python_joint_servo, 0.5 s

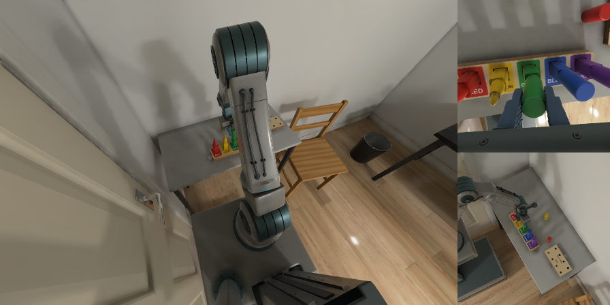R joints -3 31 -10 115 -6 34 -5, 517 -80 149, 1 -16 -99, 7 -99 16, 27. Torso joints 594. Base. Head -19 55. Camera -8 127 775, 54 -18 -82, -32 -95 0
arm.servo_j([-0.046, 0.536, -0.180, 1.999, -0.111, 0.589, -0.089])
arm.gripper.move(0.027)
torso.move(0.594)
base.move(0.000, 0.000, 0.000)
head.move(-0.330, 0.966)

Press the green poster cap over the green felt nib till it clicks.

arm.servo_j([-0.036, 0.541, -0.179, 1.995, -0.110, 0.585, -0.099])
arm.gripper.move(0.001)
